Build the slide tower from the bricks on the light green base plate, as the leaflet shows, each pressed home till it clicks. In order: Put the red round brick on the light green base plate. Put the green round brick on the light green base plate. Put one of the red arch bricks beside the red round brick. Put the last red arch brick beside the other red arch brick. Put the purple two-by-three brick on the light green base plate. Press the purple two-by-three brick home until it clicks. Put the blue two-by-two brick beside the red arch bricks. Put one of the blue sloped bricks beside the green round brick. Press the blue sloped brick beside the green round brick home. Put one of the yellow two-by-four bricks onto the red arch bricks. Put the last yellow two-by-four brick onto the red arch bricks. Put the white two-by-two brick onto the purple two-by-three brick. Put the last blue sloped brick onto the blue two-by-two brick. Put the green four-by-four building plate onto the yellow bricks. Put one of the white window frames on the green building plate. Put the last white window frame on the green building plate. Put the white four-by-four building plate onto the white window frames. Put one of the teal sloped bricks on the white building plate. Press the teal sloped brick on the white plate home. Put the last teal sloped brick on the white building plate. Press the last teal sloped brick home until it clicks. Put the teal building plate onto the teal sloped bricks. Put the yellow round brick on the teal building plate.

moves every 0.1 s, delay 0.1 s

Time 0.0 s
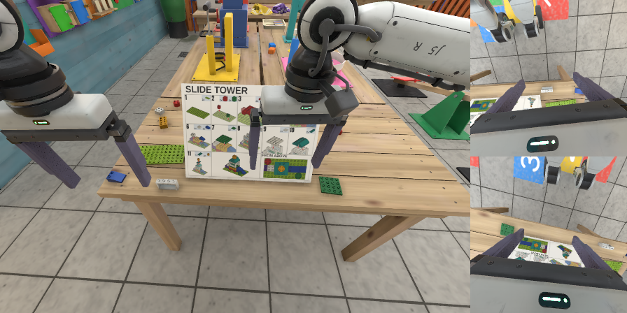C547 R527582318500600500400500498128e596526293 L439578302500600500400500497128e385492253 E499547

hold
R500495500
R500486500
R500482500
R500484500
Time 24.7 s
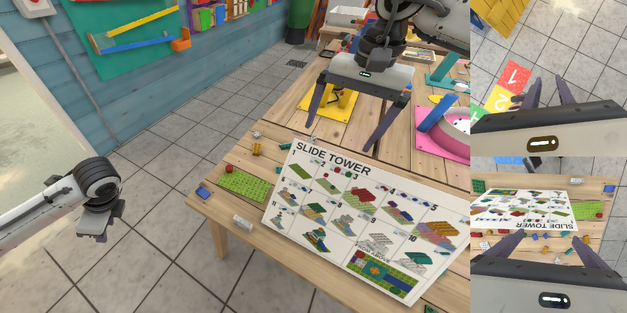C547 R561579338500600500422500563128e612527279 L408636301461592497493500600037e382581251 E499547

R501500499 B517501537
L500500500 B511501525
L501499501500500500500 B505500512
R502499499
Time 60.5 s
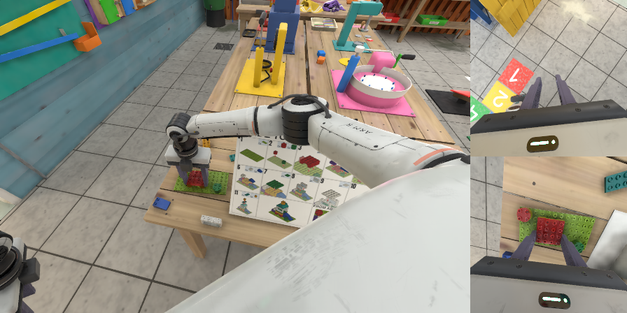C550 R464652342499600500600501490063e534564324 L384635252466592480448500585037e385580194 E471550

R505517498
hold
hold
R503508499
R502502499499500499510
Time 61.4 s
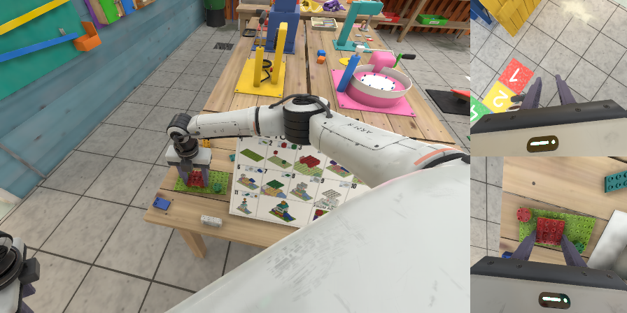C550 R464652341499600500600501490068e535564324 L384635252467592479448500585037e385580194 E471550

hold
hold
hold
R500489501
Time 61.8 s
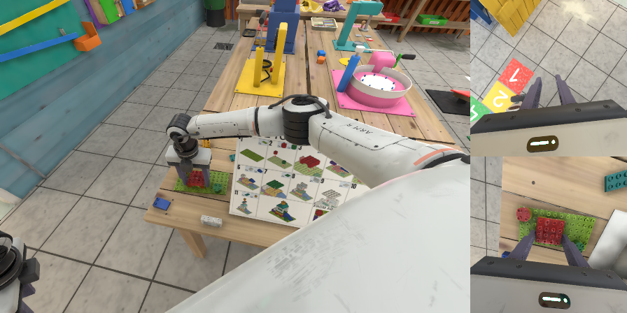C550 R464652341500600500600500490070e535564324 L384635252467592479448500585037e385580194 E471550

R500479504
R505480521
R510487539500500500462
R517488549
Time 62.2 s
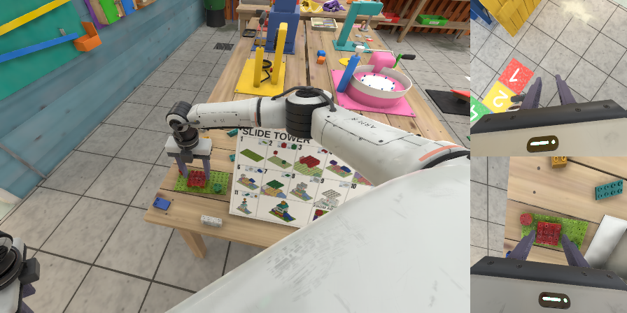C550 R466645348500600500600501490070e535560325 L384635252467592479448500585037e385580194 E471550

R522486549
R530484545
R537485539
R545486529500501500500
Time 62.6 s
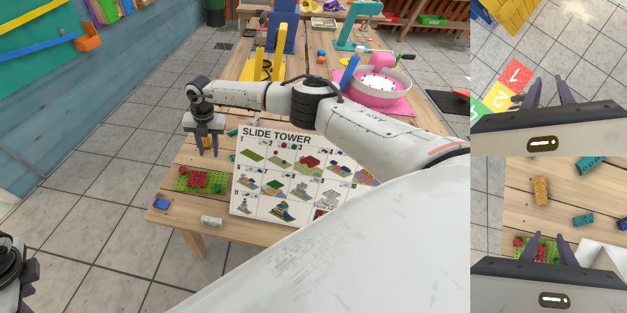C550 R477638368499600500600501490033e537556327 L384635252467592479448500585037e385580194 E471550

R550486518
R554489508501501499500
R556492501500502499500
R557495497500502500500
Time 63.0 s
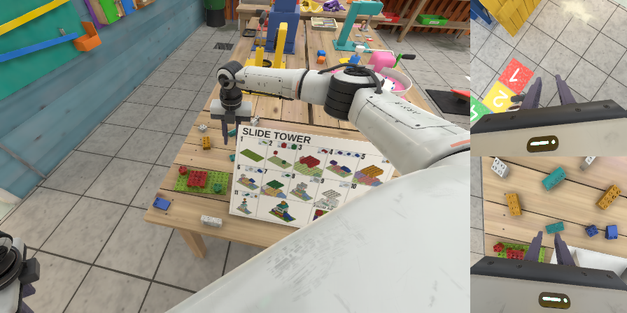C550 R499633375500600501599500489032e555553330 L384635252467592479448500585037e385580194 E471550

R557496494500502500500e553492493
R556497493499502500500e549492489
R556498492499503500500e547493485
R556500492499503500500e543493483
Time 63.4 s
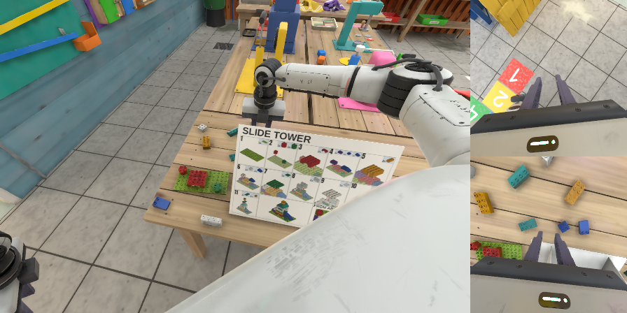C550 R524631372499600500599501485032e579549326 L384635252467592479448500585037e385580194 E471550

R557502493499504499500
R557502494500504499500
R556503495500504500500
R556504496499505500500
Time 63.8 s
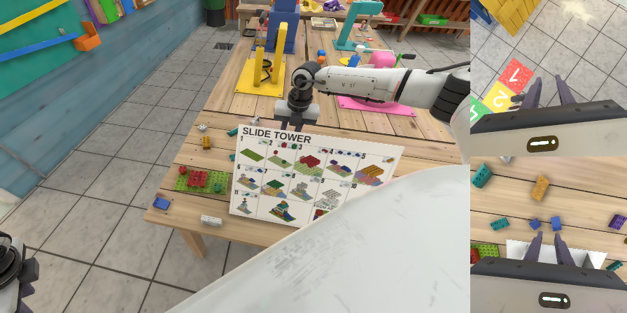C550 R550631369500600501598500480032e598546318 L384635252467592479448500585037e385580194 E471550

R557505497499505500500
R557505499500505499500
R556506501500505499500
R556508503500505500500
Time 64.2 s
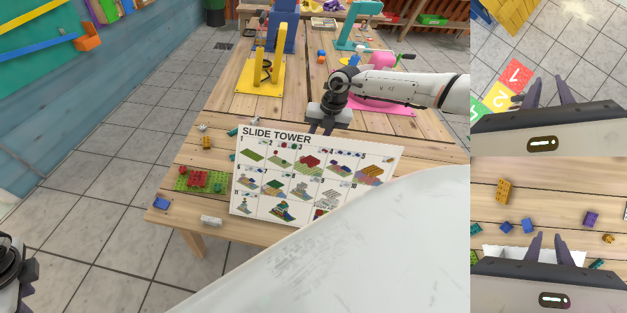C550 R575633368500600500596500472032e610544308 L384635252467592479448500585037e385580194 E471550

R555510504500505500500
R551511505500505500500
R545512506500504499500
R536514506500503499500
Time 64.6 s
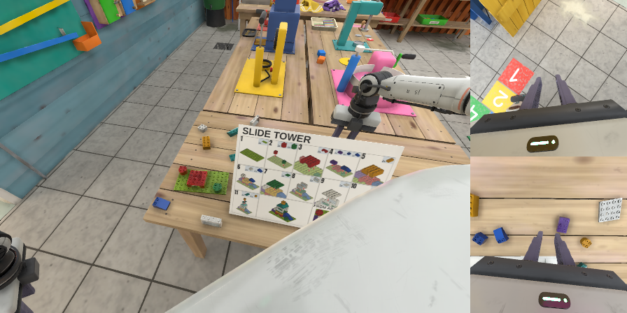C550 R598638370499600500594501465032e615543303 L384635252467592479448500585037e385580194 E471550

R525515505500502500500
R513514504
R504512501
R500507500
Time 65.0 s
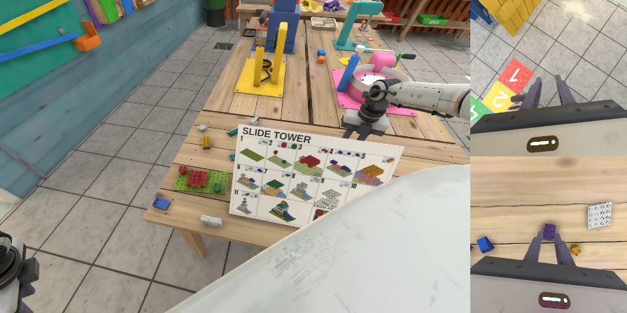C550 R607644372499600500593501463032e613545304 L384635252467592479448500585037e385580194 E471550

hold
hold
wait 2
R500503500
R501507500
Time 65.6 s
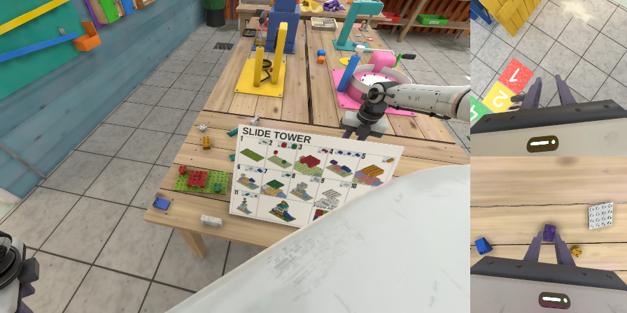C550 R607645372500600500593500463032e613546305 L384635252467592479448500585037e385580194 E471550

R501509500
R500508500
R500506499
hold
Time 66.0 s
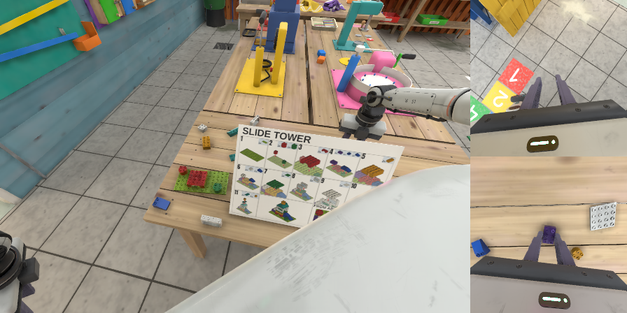C550 R607648372499600500593500463032e612547306 L384635252467592479448500585037e385580194 E471550

hold
R500500500500500500468
hold
hold
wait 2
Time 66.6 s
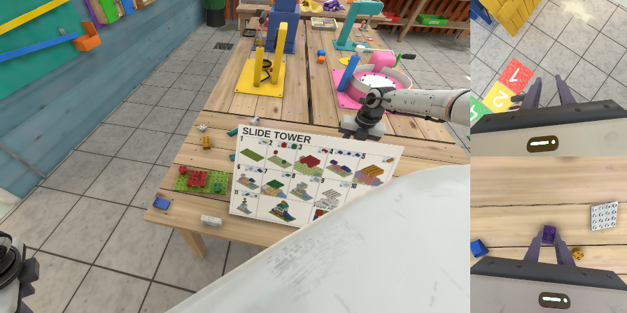C550 R607649372500600500593500463028e612547306 L384635252467592479448500585037e385580194 E471550

hold
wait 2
R491492506500497500500
R480485512500494500500
R466486518500490499500
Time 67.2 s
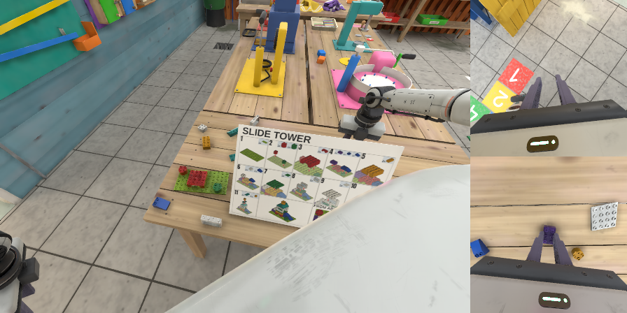C550 R606648373499600500593501464024e611547306 L384635252467592479448500585037e385580194 E471550

R454489523500486500500e478502521
R449492524500484500500
R447492523500484500500
R446494519500484500500
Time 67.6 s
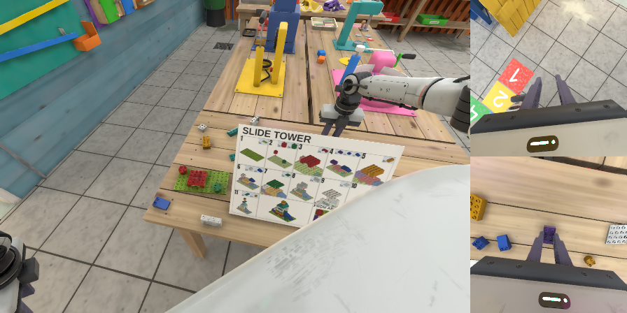C550 R588642382500600500599500483024e603548314 L384635252467592479448500585037e385580194 E471550

R446494518501483500500
R445495515501482500500
R444495512500482500500
R443495509500482500500
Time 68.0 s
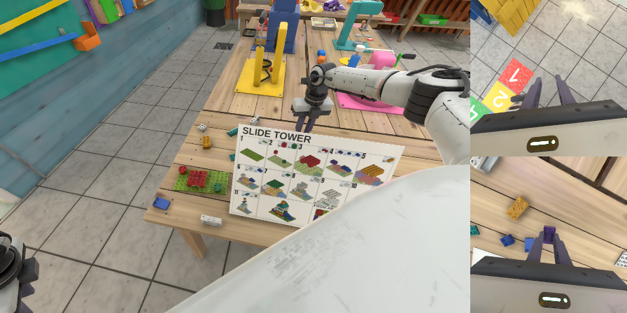C550 R563640390500600500600500509024e588550323 L384635252466592479448500585037e385580194 E471550

R443495506500482500500
R443496502501482500500
R443496499501481501500
R443497495500481500500
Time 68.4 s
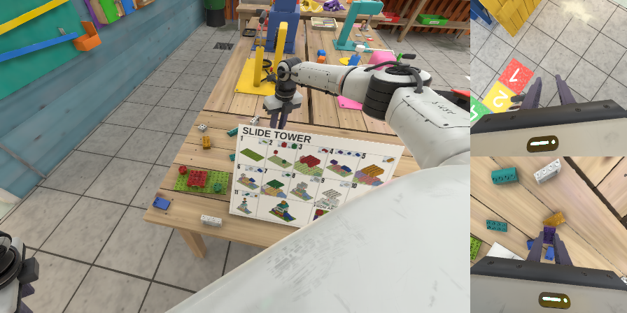C550 R538638392500600500593500536024e572551328 L384635252466592479448500585037e385580194 E471550

R443497492500481500500
R444497488500481500500
R445497484500481501500
R446498481500481501500
